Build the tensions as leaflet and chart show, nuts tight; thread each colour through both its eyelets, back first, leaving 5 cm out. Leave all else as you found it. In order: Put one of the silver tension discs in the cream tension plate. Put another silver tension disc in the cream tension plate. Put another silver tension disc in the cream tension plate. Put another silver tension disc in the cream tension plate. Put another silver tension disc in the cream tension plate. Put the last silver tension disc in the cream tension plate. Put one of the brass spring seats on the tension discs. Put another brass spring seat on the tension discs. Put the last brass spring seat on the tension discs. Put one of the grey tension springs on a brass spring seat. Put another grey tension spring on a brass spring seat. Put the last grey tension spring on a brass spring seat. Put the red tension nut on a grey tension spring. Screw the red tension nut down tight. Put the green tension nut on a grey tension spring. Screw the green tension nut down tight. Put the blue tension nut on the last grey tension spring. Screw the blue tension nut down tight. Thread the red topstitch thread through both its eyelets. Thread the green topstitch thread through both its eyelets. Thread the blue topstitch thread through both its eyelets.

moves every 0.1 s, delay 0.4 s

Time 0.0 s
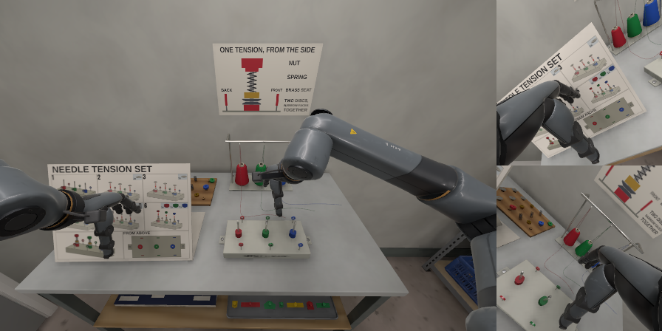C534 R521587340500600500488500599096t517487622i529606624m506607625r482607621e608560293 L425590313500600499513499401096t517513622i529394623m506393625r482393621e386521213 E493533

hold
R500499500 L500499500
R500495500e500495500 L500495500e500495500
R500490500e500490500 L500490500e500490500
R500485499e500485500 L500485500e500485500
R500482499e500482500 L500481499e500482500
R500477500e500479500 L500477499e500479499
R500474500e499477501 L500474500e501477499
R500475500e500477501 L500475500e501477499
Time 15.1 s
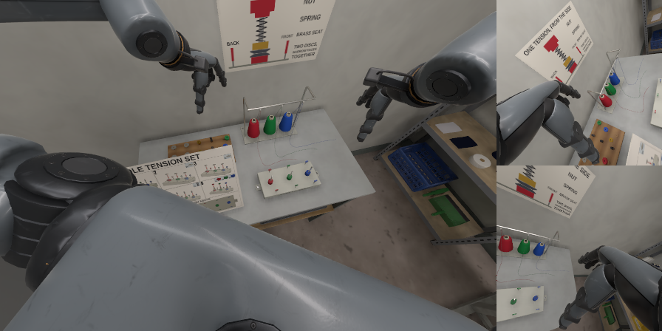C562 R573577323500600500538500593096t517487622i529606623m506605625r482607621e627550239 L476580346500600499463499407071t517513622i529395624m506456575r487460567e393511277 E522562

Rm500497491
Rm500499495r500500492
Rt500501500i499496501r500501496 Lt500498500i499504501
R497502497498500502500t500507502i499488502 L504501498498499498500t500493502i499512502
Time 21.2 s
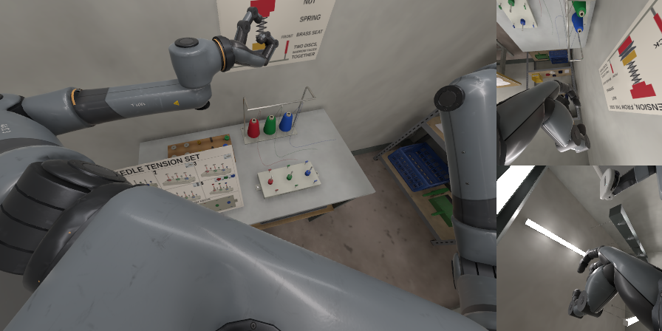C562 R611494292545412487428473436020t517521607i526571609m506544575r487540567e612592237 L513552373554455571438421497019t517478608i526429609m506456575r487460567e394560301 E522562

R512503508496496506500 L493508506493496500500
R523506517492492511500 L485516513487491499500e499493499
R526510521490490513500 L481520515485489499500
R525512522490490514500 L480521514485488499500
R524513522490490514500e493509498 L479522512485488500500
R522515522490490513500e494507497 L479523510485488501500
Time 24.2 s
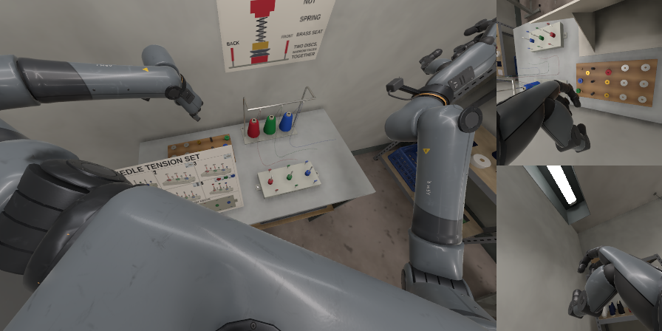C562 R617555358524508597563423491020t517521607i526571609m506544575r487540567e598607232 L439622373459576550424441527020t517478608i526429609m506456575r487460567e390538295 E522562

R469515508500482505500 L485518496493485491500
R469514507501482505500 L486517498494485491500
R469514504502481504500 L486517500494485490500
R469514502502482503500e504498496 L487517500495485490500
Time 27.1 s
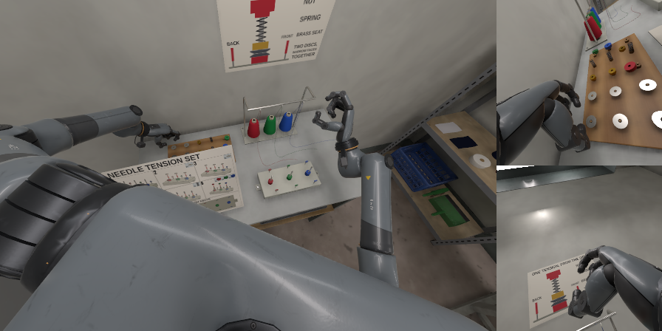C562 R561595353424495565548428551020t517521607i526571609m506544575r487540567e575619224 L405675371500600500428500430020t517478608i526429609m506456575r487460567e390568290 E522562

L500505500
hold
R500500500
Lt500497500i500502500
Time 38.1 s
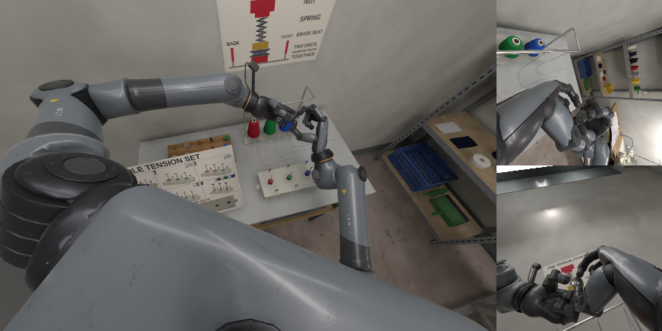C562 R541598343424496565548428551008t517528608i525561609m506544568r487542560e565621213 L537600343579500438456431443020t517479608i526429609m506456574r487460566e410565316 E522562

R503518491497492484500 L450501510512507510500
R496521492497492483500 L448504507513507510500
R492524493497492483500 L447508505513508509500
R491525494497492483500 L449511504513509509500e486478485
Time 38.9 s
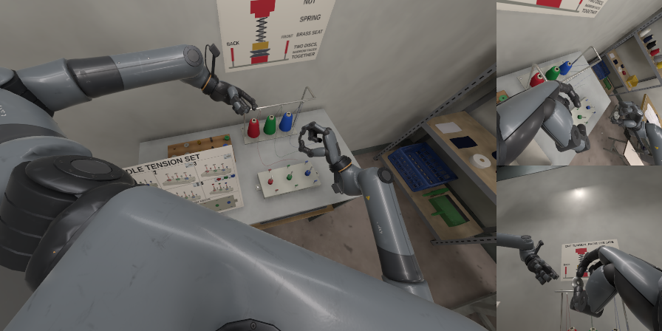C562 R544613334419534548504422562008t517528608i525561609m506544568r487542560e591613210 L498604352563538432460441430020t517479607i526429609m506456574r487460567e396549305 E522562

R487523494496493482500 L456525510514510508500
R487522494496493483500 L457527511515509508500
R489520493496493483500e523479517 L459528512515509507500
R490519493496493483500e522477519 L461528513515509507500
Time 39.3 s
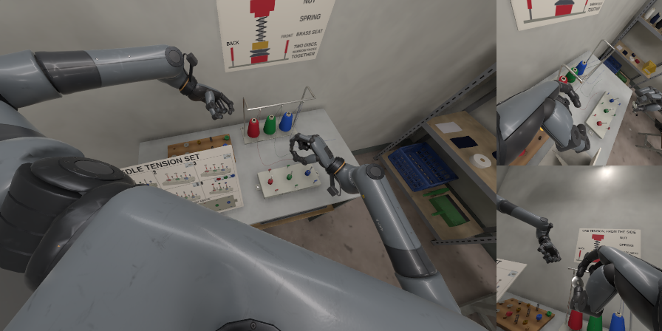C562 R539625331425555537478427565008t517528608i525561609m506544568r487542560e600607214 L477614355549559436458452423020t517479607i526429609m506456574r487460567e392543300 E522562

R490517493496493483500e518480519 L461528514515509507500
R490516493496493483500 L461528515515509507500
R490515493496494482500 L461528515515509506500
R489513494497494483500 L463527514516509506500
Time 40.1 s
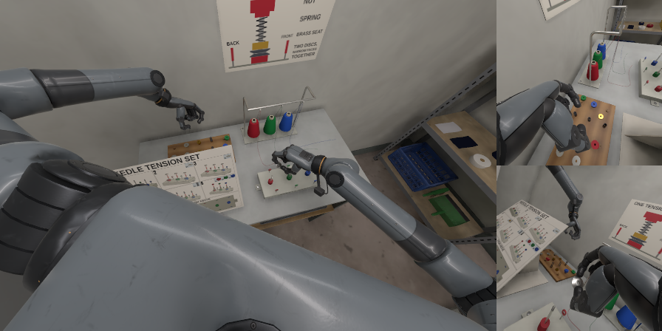C562 R530642325458589515434458563008t517528608i525561609m506544568r487542560e612595228 L441639368519590461443478421020t517479607i526429609m506456574r487460567e390546296 E522562

R493516499495494483500 L474534507516508505500
R495517499496494484500 L481536504515508505500e500521496
R497517499497495486500 L489537502513507505500e502523497
R498517499498497491500 L496532501508504503500e504523499
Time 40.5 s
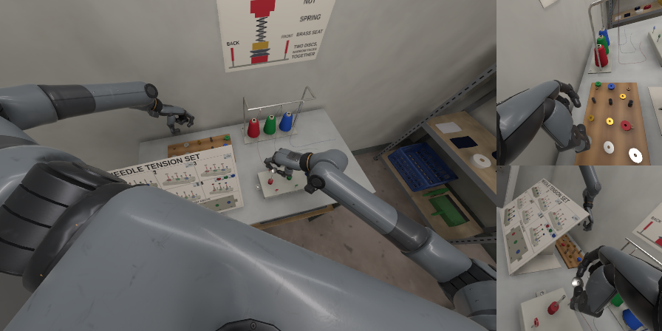C562 R527648323481598506421481558008t517528608i525561609m506544568r487542560e609596236 L426652373507598482434491425020t517479607i526429609m506456574r487460567e389552294 E522562

R499515500 L499524499
R500510499 L501512499
R500503499 L501503499
hold
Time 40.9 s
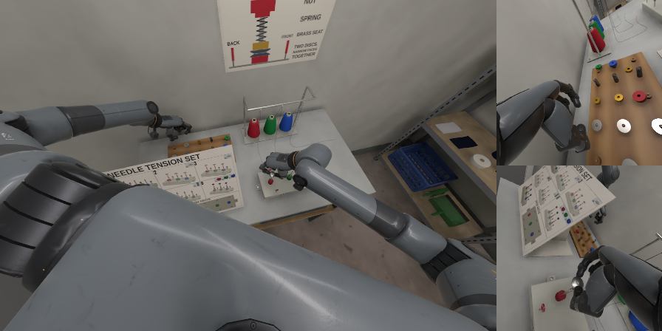C562 R526656322500600500415500552008t517528608i525561609m506544568r487542560e605597244 L420668375500600499428500431020t517479607i526429609m506456574r487460567e390563293 E522562

hold
hold
hold
hold
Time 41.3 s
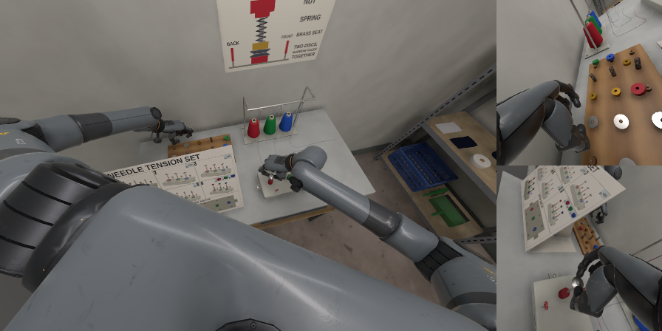C562 R526659322500600500415500552008t517528608i525561609m506544568r487542560e604598244 L420671375500600500428500431020t517479607i526429609m506456574r487460567e391566293 E522562

R500500501
hold
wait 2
R503500501 L501509500
R505500502t500503499i500497498 L501517500500499501500
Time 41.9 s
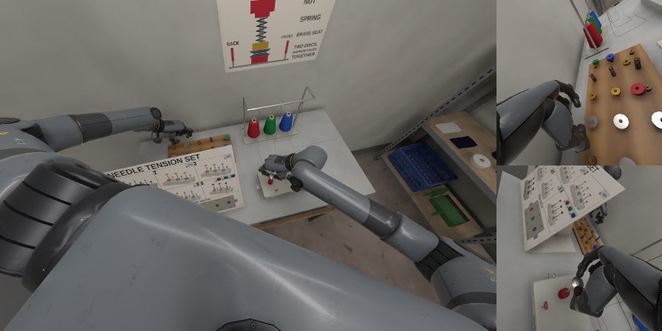C562 R526659322500600500415500552008t517528608i525561609m506544568r487542560e604598244 L420671375500600500428500431020t517479607i526429609m506456574r487460567e391566293 E522562

Rm500500499 L502520499
R501501501 L501518500
R500503500 L501516500
R500504499 L500511500t500497500i500503500
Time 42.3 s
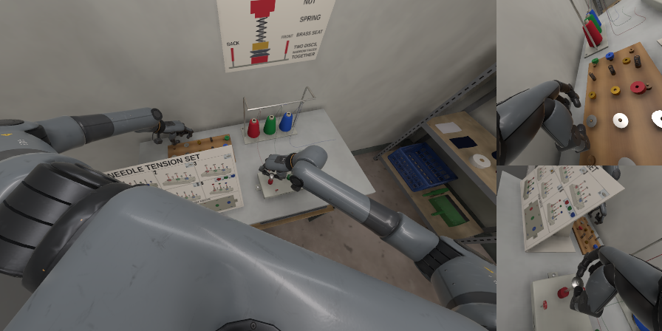C562 R527659323500600500415500552008t517528608i525561609m506544568r487542560e604598244 L420675375499600499428499431020t517479607i526429609m506456574r487460567e392569294 E522562

R500504499 L500505499t500495500i499505500
R500504500r500500499 L500501499
R500504500 Li499505500
R500503500 L500500500t500498500i499505500
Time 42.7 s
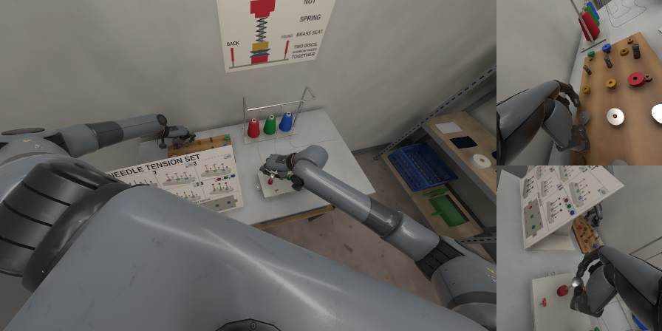C562 R527660323500600500415500552008t517528608i525561609m506544567r487542560e604598244 L421681375499600500428499430019t517478608i526429609m506456574r487460567e394574294 E522562

R500502500 Li499505500
Lt500498500i499505500
Lt500497500i499505500
Lt500500499i500501499
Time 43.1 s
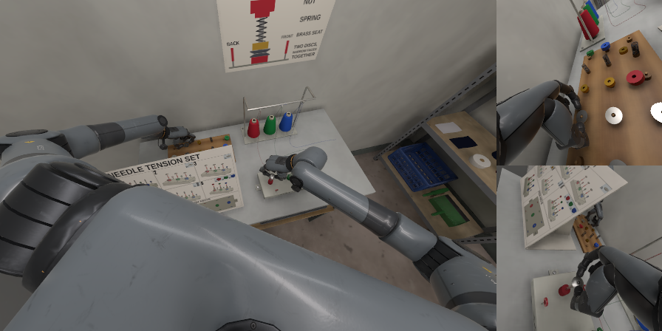C562 R527662323500600500415500552008t517528608i525561609m506544567r487542559e603599244 L421682375499600500428499430011t517474608i526436609m506456574r487460567e394575294 E522562

R500501500 L500499499t501497498i500503497m500500498r500500498
R500508500 L500493500m500500497r500500497
R500516500 L500484500500499500500t501496498i500504498
R500520500 L501476499497498500500t501497499m500500497r500500497
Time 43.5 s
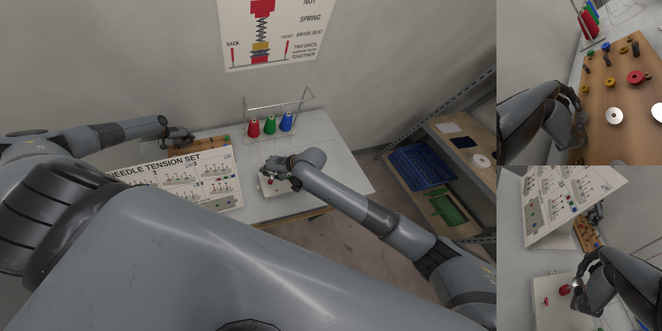C562 R527662323500600500415500552008t517528608i525561609m506544567r487542559e603599244 L421681375499600500428499430009t517473608i525439610m506456574r487460567e394575294 E522562

R500519499 L503471497493497499500m500500497r500500497
R500516499 L510465491489494498500e494465506
R501512500t500502499i500497499 L518462483485492497500m500500497r500500497e494459503
Rt500501500i500499500 L525464476484491497500e496461501
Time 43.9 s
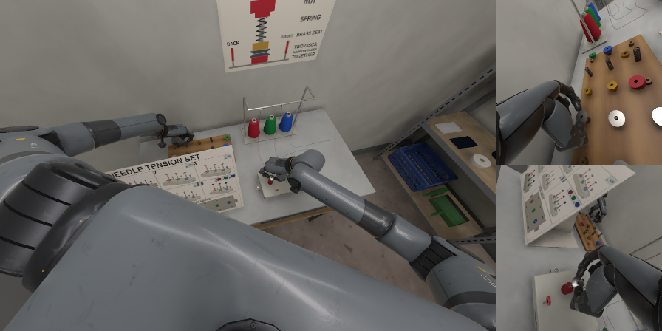C562 R527668323500600500415500552008t517528608i525561609m506544567r487542559e602600244 L421675375499600498429498429009t517472608i525438609m506456571r487460564e392569294 E522562

R500499499t500499500i500501500 L531469472483491496500
R500489500t500498500i500502500 L536471472483491495500i500505498m500500499r500499499
R500478500t500497500i500503500 L538474473484491495500
R500470500t500497500i500503500 L540474476485492495500
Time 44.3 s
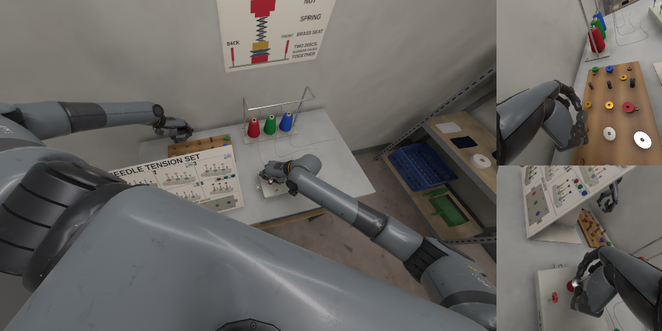C562 R527673323500600500415500552008t517528608i525561609m506544567r487542559e600601243 L428660367504598479437486423009t517472608i525438609m506456568r487460560e390553295 E522562

R500467500500500501500t500494501i501507500m500500502r500500502 L541474477484492494500
R501467500500501503500t500495500i501507500m500500504r500499504 L542473480484492493500
R502470500501502506500t500497500m500500506r500499505 L542473483485492493500
R503474501502504512500m500500505r500499505 L544471487486492493500
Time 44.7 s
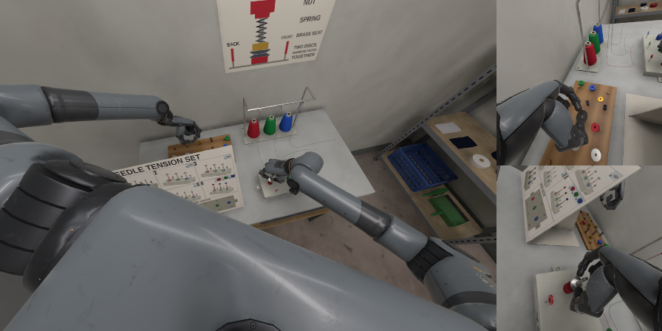C562 R527665323500600500415500552012t517526608i525564609m506544567r487542559e602600243 L444648355515589458446471421009t517472608i525438609m506456567r487459559e390544295 E522562

R506478502503506516500m500500504 L544471489486492493500
R509481503503506517500r500500503 L544471491486492492500
R510482504503506517500 L544470493486492491500
R510483505504506517500 L544471496486492491500
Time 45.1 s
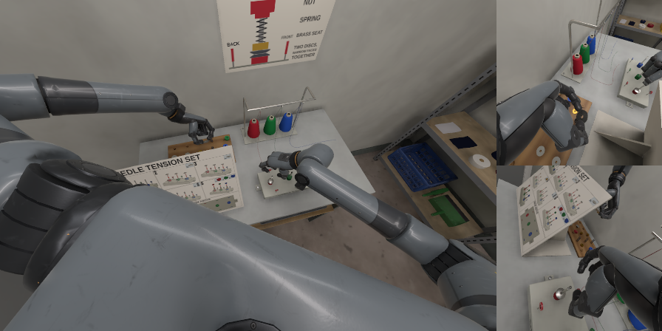C562 R528652323490600502417491555020t517521608i526571609m506544573r487541564e607596240 L463636347529576442453459422009t517472608i525438609m506456567r487459559e390542296 E522562

R510483505504506517500 L544472498487492491500
R510483505503506517500 L546472498487492490500
R510484505503506517500 L546474499486492490500e510513515
R510483506504506517500 L547476499486491490500
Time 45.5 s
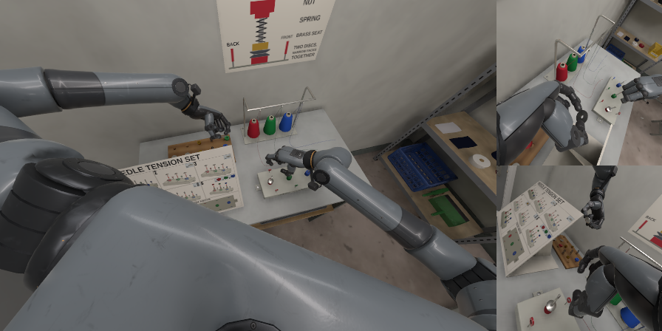C562 R531644325466594510428468561020t517521608i526571609m506544575r487540567e611594232 L483623344545558432457448426009t517472608i525438609m506456567r487459559e392545300 E522562

R510483506503506517500 L548478500487491490500
R509483506503506517500 L550482499487491490500
R509483506503506517500 L551485498487491490500
R508482506503506518500 L551488496487491490500
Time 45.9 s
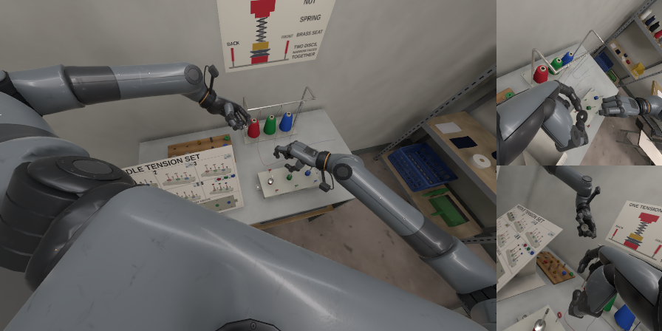C562 R535635328445582519444448564020t517521608i526571609m506544575r487541567e613594226 L504610343561536429457440432009t517472608i525438609m506456567r487459559e397551306 E522562

R508482505504507517500 L548491496488491491500
R507482505504507517500 L537494497490493493500e518512512
R507482505503507517500 L524497497494496495500
R506481505503507517500 L512499498
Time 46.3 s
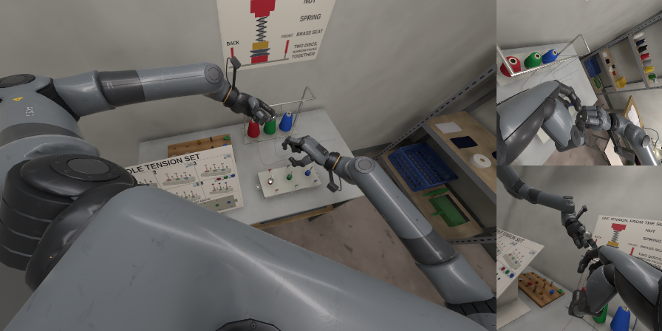C562 R538627331429564528466433566020t517521608i526571609m506544575r487541567e607601219 L527602343573512433456433440009t517472608i525438609m506456567r487459559e405560313 E522562

R506481505504507516500 L503500500499499500500
R506481505504508516500 L499500500500499500500
R505481504503508517500e476514493
R505480504503508517500
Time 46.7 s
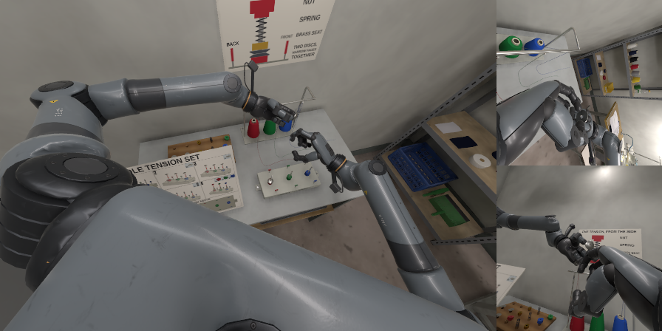C562 R541618333419543539491424564020t517521608i526571609m506544575r487541567e596609214 L539600342578500437455431444009t517472608i525438609m506456567r487459559e410565317 E522562

R506480504503508516500
R507480505504508516500
R506482505504508516500
R504484504503507514500
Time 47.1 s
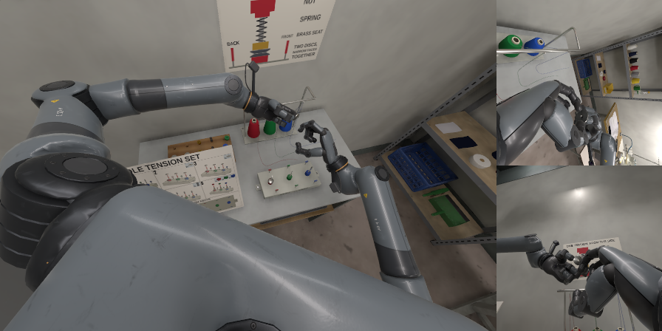C562 R544609336416520551518422560020t517521608i526571609m506544575r487541567e586615211 L539600342579500438455431444009t517472608i525438609m506456567r487459559e410565317 E522562

R503487502502506511500
R502493501
R502498500500501502500
R501500500
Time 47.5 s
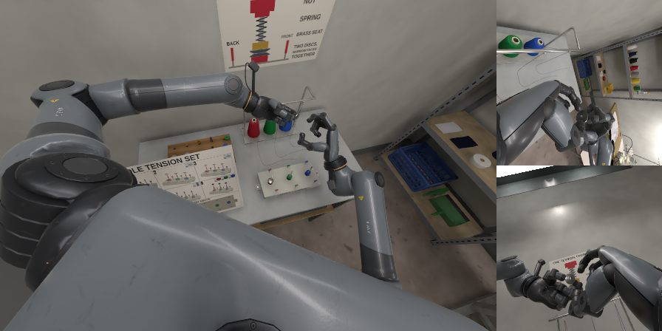C562 R547600338421499561542426553020t517521608i526571609m506544575r487541567e573619210 L539600342579500438455431443009t517472608i525438609m506456567r487459559e411565317 E522562

hold
R498500501
R492499505500501499500
R486499510499502499500
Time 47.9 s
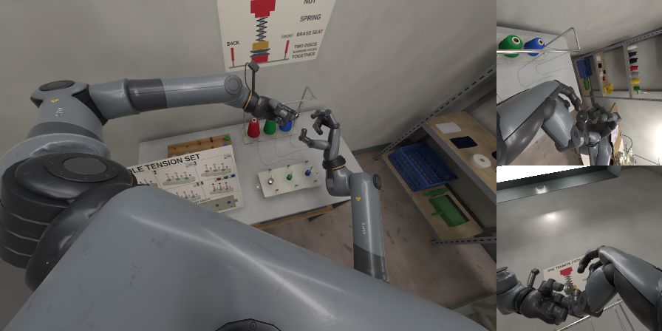C562 R548599338423494563547428551020t517521608i526571609m506544575r487541567e570620209 L539600342579500438455431443009t517472608i525438609m506456567r487459559e410565317 E522562

R486499511
R488499510e499500509
R490500508e500500508
R492500506
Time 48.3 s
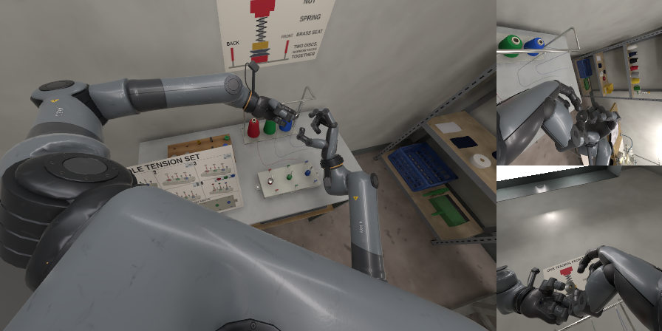C562 R545598341424495564547428551020t517521608i526571609m506544575r487541567e569620211 L539600342579500438455431443009t517472608i525438609m506456567r487459559e410565317 E522562

R495500504
hold
hold
Rt501503500i500497500
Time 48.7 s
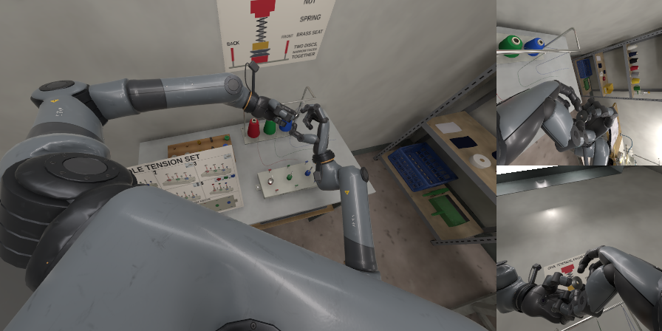C562 R540598344424495565547428551020t517521608i526571609m506544575r487541567e568621214 L539600342579500438455431443009t517472608i525438609m506456567r487459559e410565317 E522562

Rt500506500i499495500
Ri499495500
Ri499495500
Ri499494500
Rt500496499
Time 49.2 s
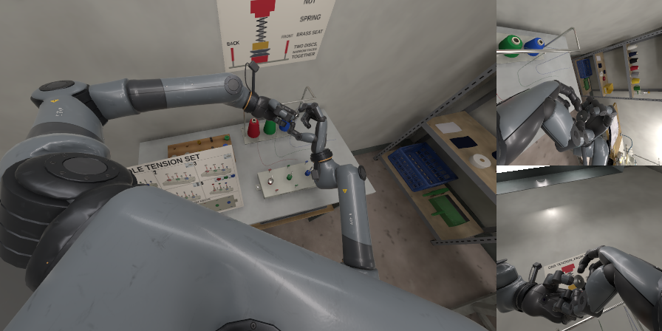C562 R540598345424496565547428551018t517522608i526569609m506544575r487541567e568621215 L539600342579500438455431443009t517472608i525438609m506456567r487459559e410565317 E522562

Rt501499499i500498499
Rt501502498i500497497m500500498r500500498
Rm500500497r500500497
Rt500502500i500497499
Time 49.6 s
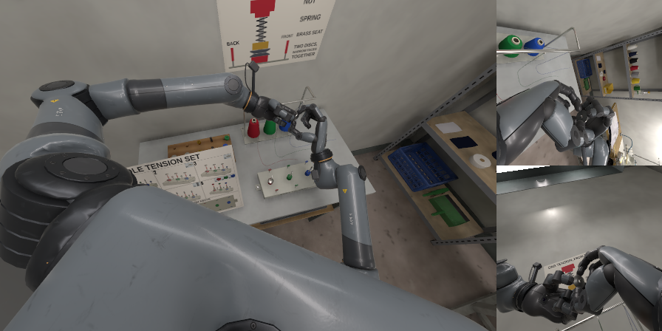C562 R540598345424496565547428551011t517526608i525563610m506544575r487541567e568621215 L539600342579500438455431443009t517472608i525438609m506456567r487459559e410565317 E522562

Rt500501500m500500497r500500497
Rm500500497r500500497
Rm500500497
Rt500501499i500496498m500500497r500501498 Lt500497498i500503499
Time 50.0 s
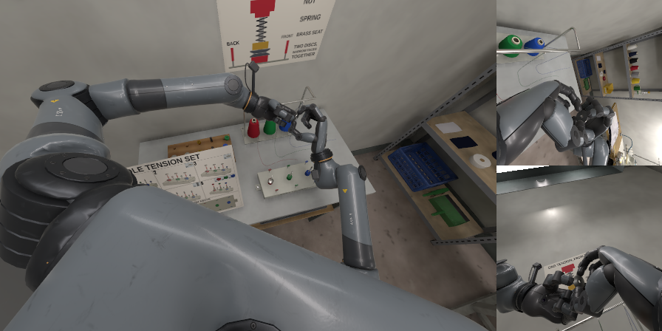C562 R540598345424496565547428551010t517527607i525563609m506544572r487541564e568621215 L539600342579500438455431443009t517472608i525438609m506456567r487459559e410565317 E522562

Rr500501498 Lt500499500i500501500
Rt500502499m500500498 Lt500501500i500499500
Rr500500498 Lt500502500i500499500
Rm500500499 Lt500503501i500498500
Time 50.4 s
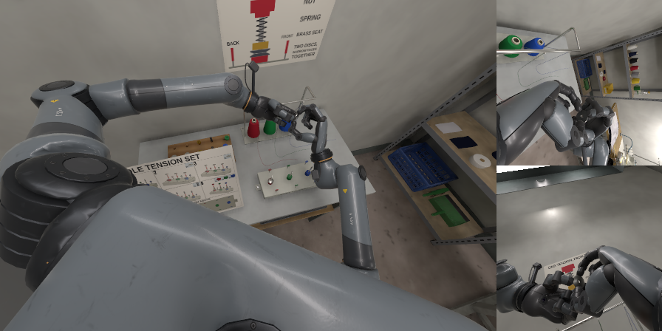C562 R540598345424496565547428551010t517527607i525563609m506544569r487541561e568621215 L539600342579500438455431443009t517472608i525438609m506456567r487459559e410565317 E522562

Rt501502499i500496499m500500499 Lt500503501i500497500
R500499500r500501499 Lt501506500i501493500m500500501r500500501
Rt501503499 Li501493499m500500504r500501504
Lt501502499m500500506r500501505
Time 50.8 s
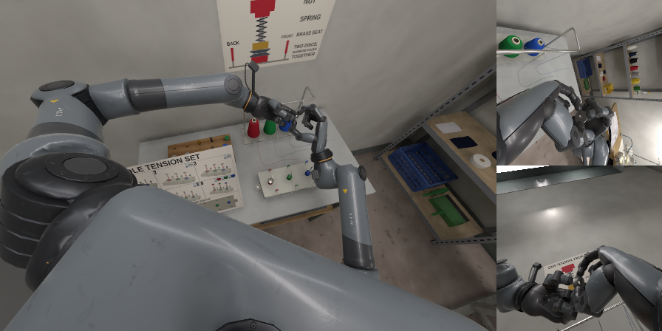C562 R540598345424496565547428551009t517528607i525562608m506544567r487541559e568621215 L539600342579500438455431443011t517474608i525437609m506456567r487459559e410565317 E522562

Li500497500m500500506r500501505
R502500498 L499500501m500500504r500500504
R508500493r500500501 L491500507
R515502487499499498500 L482499514502500500500m500500501
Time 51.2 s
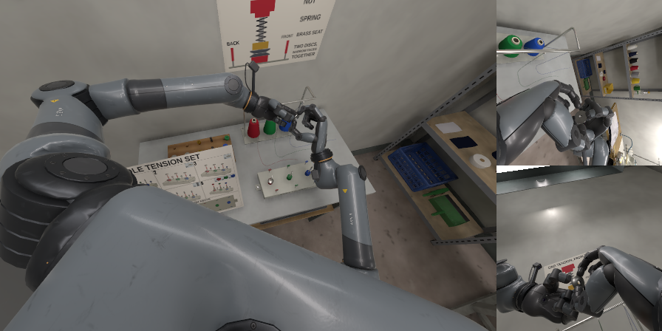C562 R540598345424496565547428551008t517528608i525561608m506544566r487542558e568621215 L539600342579500438455431443020t517479608i526430609m506456570r487460562e410565317 E522562

R519510484498497493500 L470499518507502501500m500500501r500500501
R519518484497494487500m500500501 L460500519512504502500
R515528487496492484500r500499501e536488494 L452502517515506503500
R509535491496491484500e530489500 L449505514515507503500
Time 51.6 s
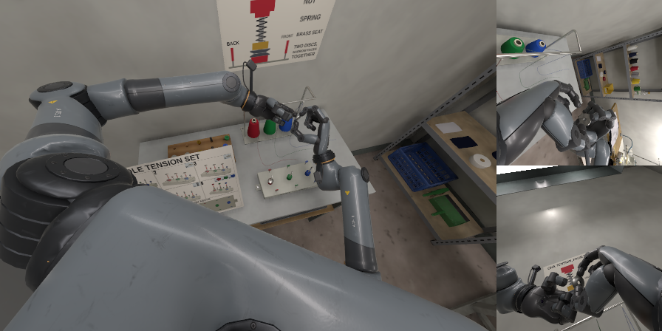C562 R543599342424497564546428552008t517528608i525561608m506544566r487542559e570620212 L535600345579501438455431443019t518478608i526429609m506456574r487460566e409565315 E522562

R504537494497491484500e523491504 L447508509515508504500
R501536495497492483500e520492505 L447511506515508505500
R500533495497493483500m500500501e520491506 L448514504515509505500
R500529494497493483500 L450517502515509506500
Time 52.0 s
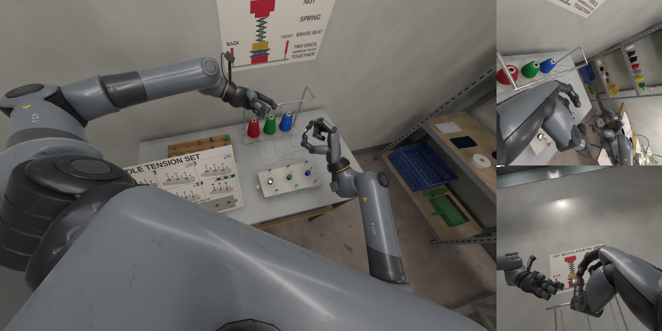C562 R549611336419517556524423559008t517528608i525561608m506544567r487542560e583616209 L515601352574517434453442433019t518478608i526429609m506456575r487460567e400561309 E522562

R501525495497492483500 L452520501515509508500e490482488
R501523495496492483500 L453522500515510509500
R500520496496493483500 L455523500514510509500
R499517496496493483500 L457525500514509509500
